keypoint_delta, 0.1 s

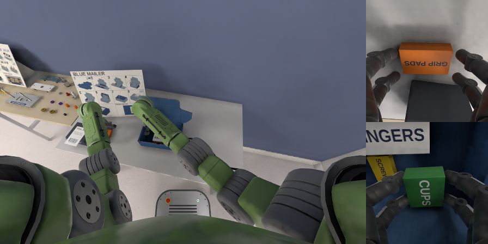R -163 714 415, 3 98 20, -99 0 15, 44, tips 18 -33 146, 18 27 146, -18 28 146, -18 -31 147. L -482 757 381, -20 98 1, -7 0 -100, 76, tips 19 45 147, 18 -47 147, -18 -47 147, -18 46 147. Base. Head 0 58. Camera 786, 0 85 53, 100 0 0

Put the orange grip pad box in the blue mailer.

R500531500485500503514500498t500510498i500483495m500482495r500523494 L500512500502501522499500479t500497500i500510500m500505500r500495500 B500500500 E499500
